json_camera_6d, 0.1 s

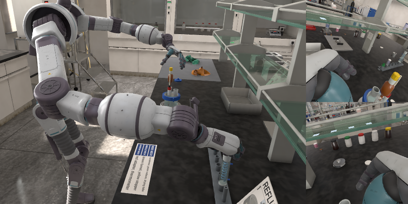R 263 175 883, 31 48 82, 87 21 -45, 31, tips 21 22 154, 21 93 155, 8 54 93. L 132 -264 1744, -34 86 -38, -90 -18 39, 119, tips 21 14 152, 30 -130 154, 6 -130 154. Base. Camera 1512, 3 -92 -39
{"right": {"position": [0.263, 0.175, 0.883], "rotation": [0.389, -0.852, 0.351, 0.869, 0.213, -0.446], "gripper": 0.031, "thumb": [0.021, 0.022, 0.154], "index": [0.021, 0.093, 0.155], "middle": [0.008, 0.054, 0.093]}, "left": {"position": [0.132, -0.264, 1.744], "rotation": [-0.266, -0.479, -0.836, -0.902, -0.181, 0.391], "gripper": 0.119, "thumb": [0.021, 0.014, 0.152], "index": [0.030, -0.130, 0.154], "middle": [0.006, -0.130, 0.154]}, "base": [0.000, 0.000, 0.000]}

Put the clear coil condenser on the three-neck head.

{"right": {"position": [0.273, 0.191, 0.909], "rotation": [0.389, -0.852, 0.350, 0.869, 0.213, -0.447], "gripper": 0.024, "thumb": [0.021, 0.026, 0.154], "index": [0.022, 0.086, 0.155], "middle": [0.009, 0.055, 0.093]}, "left": {"position": [0.133, -0.264, 1.744], "rotation": [-0.266, -0.480, -0.836, -0.903, -0.181, 0.391], "gripper": 0.119, "thumb": [0.021, 0.014, 0.152], "index": [0.030, -0.130, 0.154], "middle": [0.006, -0.130, 0.154]}, "base": [0.000, 0.000, 0.000]}
